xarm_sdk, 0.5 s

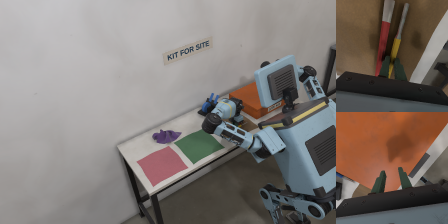R 507 -164 157, 11 -9 -99, -71 -70 -1, 34. L 448 167 20, 1 0 -100, -100 0 -1, 14. Base. Camera -655 1164 1213, 75 -34 -56, -49 -86 -13
right.set_servo_cartesian([506.7, -163.8, 156.9, -179.2, -8.3, -45.4])
right.set_gripper_position(261)
left.set_servo_cartesian([448.2, 166.7, 19.8, -179.5, 0.1, -89.9])
left.set_gripper_position(106)
base.move(0.0, 0.0, 0.0)

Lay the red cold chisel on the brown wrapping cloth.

right.set_servo_cartesian([506.8, -164.0, 156.8, -179.2, -8.3, -45.4])
left.set_servo_cartesian([448.1, 165.8, 17.6, -179.4, 0.1, -89.9])
left.set_gripper_position(2)
